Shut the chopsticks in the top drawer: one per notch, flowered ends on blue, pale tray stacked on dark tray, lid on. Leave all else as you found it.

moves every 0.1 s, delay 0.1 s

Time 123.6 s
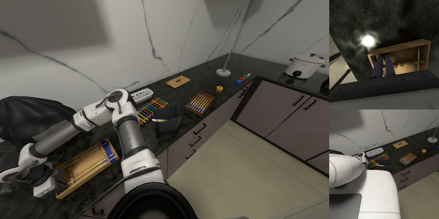C542 R384646283500600500434500575009e458565331 E486543

hold
hold
R500486500
R501471501500500500505
R510460507500500501500
R521456513
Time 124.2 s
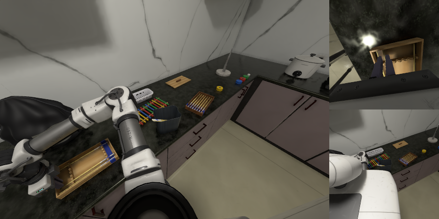C542 R387634285499600500434499575014e462559331 E486543

R531454520501501501500
R538455523501501501500
R542456526501501501500
R543458527500501502500e561488503
R545461529501501502500e561505504
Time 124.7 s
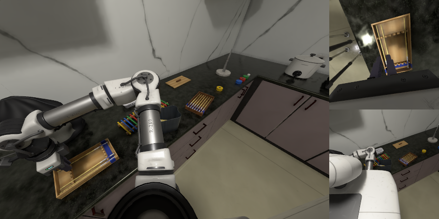C542 R405613297496600502435497576014e489548334 E486543

R547465530e561509501
R549468531501501501500e562506495
R550470532501501501500
R552474532501501502500
R553478534e564502477
